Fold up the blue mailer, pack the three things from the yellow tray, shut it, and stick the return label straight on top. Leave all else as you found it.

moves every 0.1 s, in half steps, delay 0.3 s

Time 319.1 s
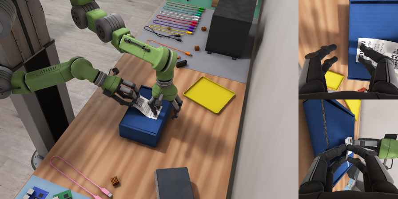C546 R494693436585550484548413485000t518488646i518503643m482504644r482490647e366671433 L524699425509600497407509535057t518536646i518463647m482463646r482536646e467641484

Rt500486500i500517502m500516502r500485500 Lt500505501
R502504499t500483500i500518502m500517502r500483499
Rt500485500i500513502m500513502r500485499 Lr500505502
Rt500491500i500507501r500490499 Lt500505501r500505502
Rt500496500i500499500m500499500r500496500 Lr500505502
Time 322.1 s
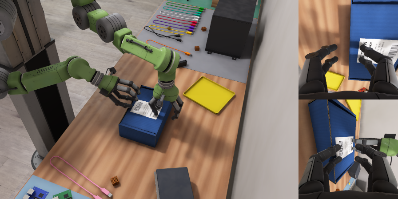C546 R491693437585550484548414485035t518474647i518526647m482526646r482474647e362671431 L524699425507600498407507535056t518536646i518464646m482464647r482538646e468640483

L495546507i500499500r500500501
R504502498
Lm500499500
hold
hold
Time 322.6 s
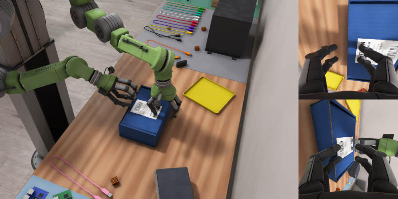C546 R489693438586549484547413486035t518474647i518526647m482526646r482474647e362670431 L523700426510599496407511535053t518533644i518464646m482464647r482532644e466642484

hold
R507504496
R511504495
R511504495
hold
hold
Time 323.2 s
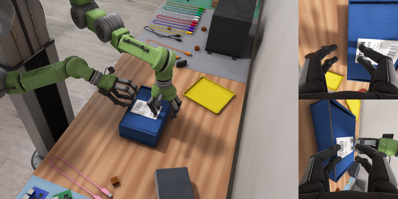C546 R490693437586549484547413486035t518474647i518526647m482526646r482474647e362671432 L523700425509600496407510535053t518533644i518464646m482464647r482533644e467642484

R482494487500500500500
R456484475499502498500
R441486458497506495500 L500534504502500495500
R439494445496508491500 L496524506504500494500
R443500443496508491500 L487518509
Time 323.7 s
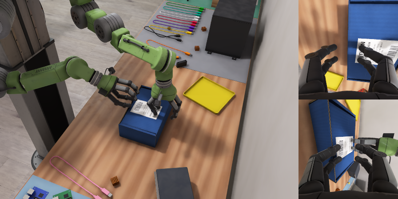C546 R489692436586549484547413486035t518474647i518526647m482526646r482474647e360670432 L523700425509600496407510535054t518533644i518464646m482464647r482533644e467641484

R452498452496508493500 L476514514
R470498475497504495500 L462514519
L455514522
R498500501 L453514521
Re503546496 L454514520
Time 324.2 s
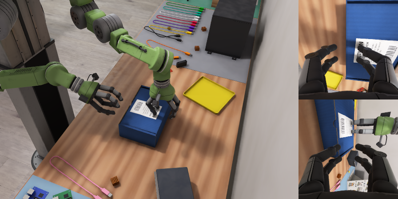C546 R473690423588543478541410485036t518474647i518526647m482526646r482474647e341663435 L521700426510599497407511535050t518530644i518464646m482464647r482530645e464642486

Re503548496 L456516520
L456516520
Re503548496 L456516520
Re503548496 L459512520e473522522
Re503546496 L478484520500500500500e486520516
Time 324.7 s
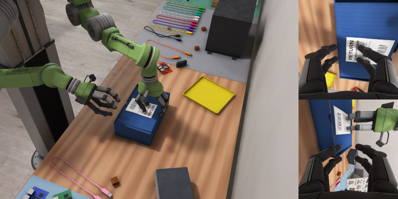C546 R472690422588542477539409486036t518474647i518526647m482526646r482474647e340663436 L509699431511599497407512535050t518530645i518464646m482464647r482531645e454646493

Re503546496 L504454522496500502500e501508511
Re503546496 L536442540487502504500t500503501i500499500m500499500r500503501e512506523
Re503546496 L555456562478502509500r500502500e518512540
Re503546496 L564466575471502510500t500501500e521512547
Re503546496 L566468579471504510500e526512543
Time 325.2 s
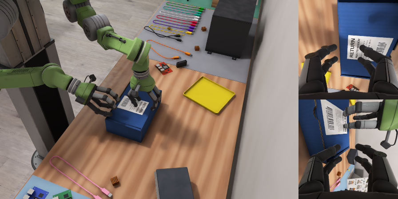C546 R472690422588542477539409486036t518474647i518526647m482526646r482474647e340663436 L504695435511599496407511535056t518536646i518464646m482464647r482535646e451648497

Re503546496 L563470578471504510500e530504539
Re503546496 L562472576472504512500e536494536
Re503548496 L559472569474502511500
Re503546496 L552476559478502509500
Re503546496 L529486537487502504500
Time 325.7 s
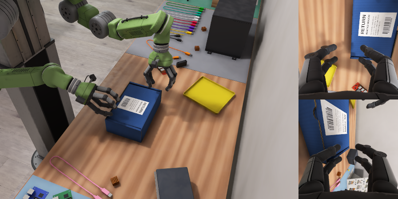C546 R472690422588542477539409486036t518474647i518526647m482526646r482474647e340663436 L520685453502596472407512535058t518537646i518463646m482463647r482537646e457651508

Re503546496
Re503546496 L498498501
Re503546496
Re503546496
Re503546496
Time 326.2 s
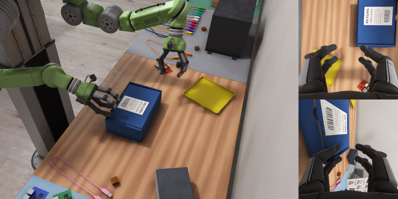C546 R472690422588542477539409486036t518474647i518526647m482526646r482474647e340663436 L531680465495590456407511535058t518537646i518463646m482463647r482537646e464648514

R496498502
R493498504 L498502501
R492498502 L497502499
Re501546497
Re503546496
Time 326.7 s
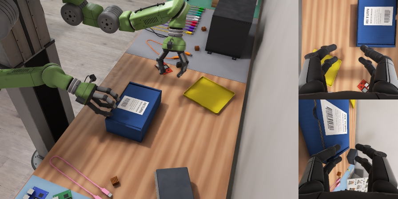C546 R472690422588542477539409486036t518474647i518526647m482526646r482474647e340663436 L530680464495590457407511535058t518537646i518463646m482463647r482537646e464648514

Re503546496 L498498501
hold
hold
L494500496502500499500
R499506498 L471510469512498496500
R498514496 L447522439522498491500
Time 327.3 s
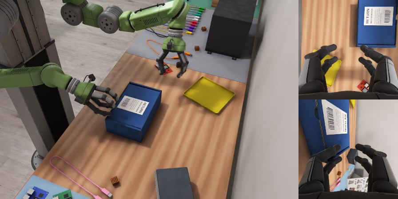C546 R471690422588542477539409486036t518474647i518526647m482526646r482474647e339663436 L530681464495590457407511535058t518537646i518463646m482463647r482537646e464648514

R496518493 L431528420530498488500
R496520493 L426528414531496487500
R497518495 L424530415534496488500
R498516496 L428532417532498488500
R498514496r500496500 L438538428526498489500
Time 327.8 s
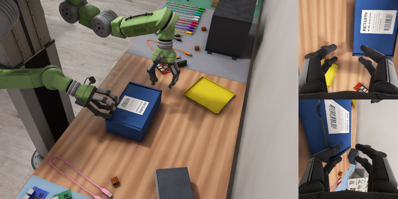C546 R471693421588542477539409486036t518474647i518526647m482526646r482474647e339663437 L520686451502596473407512535058t518537646i518463646m482463647r482537646e458650508

Rr500493501e498524501 L449544443521498492500e486514458
Rr500490502e499526498 L471548468512498496500
Rr500488502e499522498 L486546489504500498500
Rr500486502e499516498 L483530506
R501508502500500500500r500485503 L470516515
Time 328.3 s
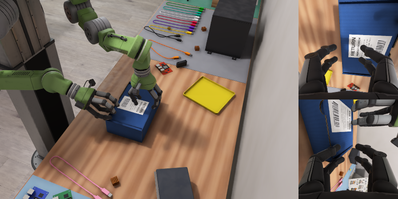C546 R471695420588541477539409486036t518474647i518526647m482526646r482482645e339664439 L503696433511599498407511535058t518537646i518463646m482463647r482537646e452652495

Rr500484503 L461514517
R500508500r500482503 L460514518t500507502r500505501
Rr500481502e497512499 L461514520t500508502r500506502
Rr500481502 L461514520t500510502r500507502
Rr500480502 L460514518t500511502r500507502
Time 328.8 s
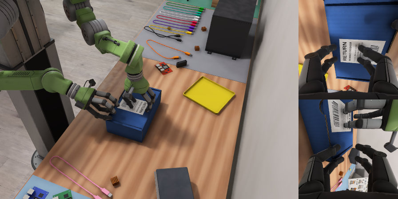C546 R471695420588541477539409486036t518474647i518526647m482526646r482480646e339665438 L497700435512599498407512535053t518532645i518463646m482463647r482533645e448655497

Rr500479502 L464514518t500511502r500508502
L478514513t500511502r500509501
Rr500478501 L490514507r500509501
Rr500478501 Lt500510501
Rr500477501 Lt500510501r500507501
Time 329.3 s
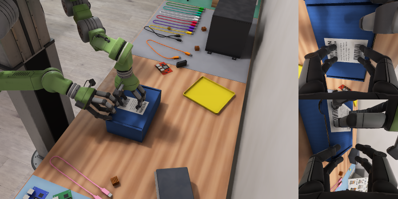C546 R471694420588541477539409487036t518474647i518526647m482526646r482478646e339666439 L488700438512599497407512535056t519535646i518463646m482463647r482535647e442656503

R499510498502502499500 L500510504t500511501r500507501
R504494494498504492500r500477501 L507482505
R508478485493508486500 L519454511498502501500
R511466481491510482500 L544440525488502504500t500497499r500499499
R513458480492510479500r500490500 L562450548480502505500t500492499r500495499
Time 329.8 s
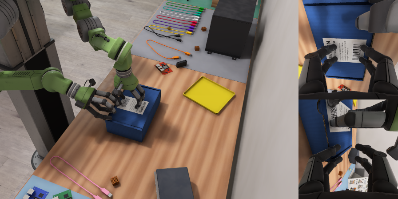C546 R471693420588541476538409486036t518474647i518526647m482526646r482475646e339666438 L487699439511599498407511535062t519541647i518463646m482463647r482540647e442655504

R513452482491510478500r500506500 L572460560477502507500r500495499
R512452483489510478500r500516500 L574466564478502509500t500496500r500496500
R512452483490510480500r500516499 L574468564478502509500t500498500
R511458481491508482500r500511499 L573468562477502507500
R507474488494506487500 L572468560477502507500
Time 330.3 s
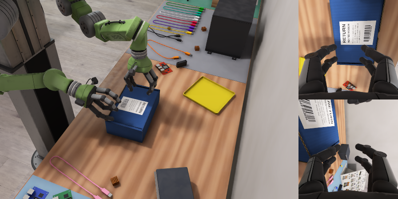C546 R474683415591523466521403491036t518474647i518526647m482526646r482459648e340669436 L501687449506598484407511535060t519539647i518463646m482463647r482539647e445652508

Rr500503500 L572468560478502509500
Re501518502 L568470556479502508500e560510513
L558474549481502507500
Re499514503 L536484531488502504500
hold
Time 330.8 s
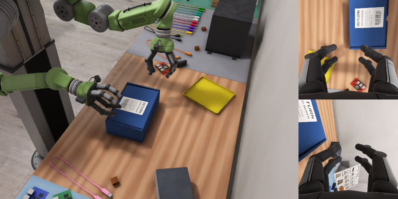C546 R476676412591511461511401496036t518474647i518526647m482526646r482473647e342672436 L521678464497593463407511535058t519538647i518463646m482463647r482537647e454647514

hold
hold
hold
hold
hold
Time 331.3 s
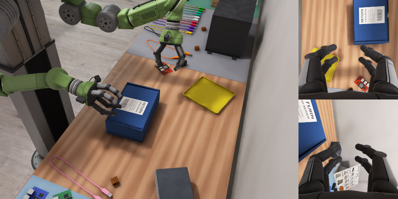C546 R477676412591511461511401496036t518474647i518526647m482526646r482474647e342673436 L527675469494590457407511535058t519538647i518463646m482463647r482537647e462648516

hold
hold
hold
hold
hold
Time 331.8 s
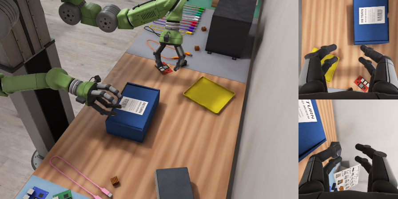C546 R477676412591511461511401496036t518474647i518526647m482526646r482474647e342673436 L527676469494590457407511535058t519538647i518463646m482463647r482537647e462648516

hold
hold
hold
hold
hold
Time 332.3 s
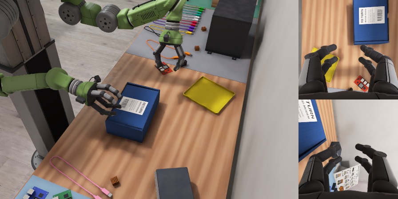C546 R477676412591511461511401496036t518474647i518526647m482526646r482474647e342673436 L527676469494590457407511535058t519538647i518463646m482463647r482537647e462648516

done
